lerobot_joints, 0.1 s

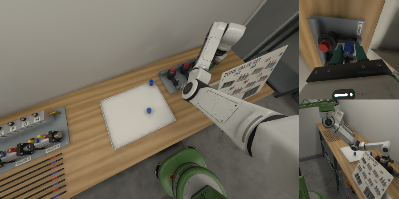R joints 16 37 36 77 -22 -107 -155, 715 -381 91, 0 0 -100, -98 -21 0, 38. Torso joints 593. Base. Head -28 68. Camera 492 168 629, 33 -18 -93, -47 -88 0
{"j1.pos": 16.3, "j2.pos": 36.6, "j3.pos": 36.1, "j4.pos": 76.8, "j5.pos": -21.5, "j6.pos": -106.5, "j7.pos": -155.0, "grip.pos": 40, "t1.pos": 593.4, "forward.pos": 0.0, "left.pos": 0.0, "turn_left.pos": 0.0, "pan.pos": -28.0, "tilt.pos": 68.0}

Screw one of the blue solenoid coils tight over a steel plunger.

{"j1.pos": 16.3, "j2.pos": 36.6, "j3.pos": 36.2, "j4.pos": 76.8, "j5.pos": -21.5, "j6.pos": -106.5, "j7.pos": -154.9, "grip.pos": 0, "t1.pos": 593.4, "forward.pos": 0.0, "left.pos": 0.0, "turn_left.pos": 0.0, "pan.pos": -28.1, "tilt.pos": 67.9}
